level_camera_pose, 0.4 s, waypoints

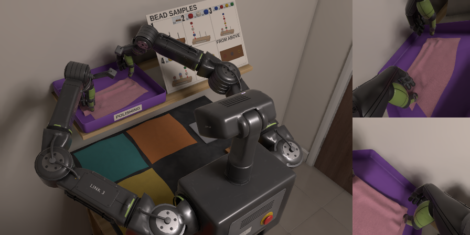R -182 714 1115, -6 100 6, -66 -9 74, 35, tips 15 22 125, 21 72 126, 4 72 125, -12 72 122, -27 74 109. L -290 758 950, 3 100 -4, 25 -4 -97, 17, tips 15 -31 125, 21 -64 126, 4 -63 126, -12 -62 122, -28 -65 109. Base. Camera 1119, 1 65 76, 100 -2 0
R455679529494600506434491574035t500500500i500500500m500500500r500500500l500500500 L428690488503600496525496403017t500500500i500500500m500500500r500500500l500500500 B500500500

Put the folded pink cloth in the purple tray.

R455679529494600506434491574036t500499500m500501500 L428686487503600495526494403016i500501500m500501500r500499500
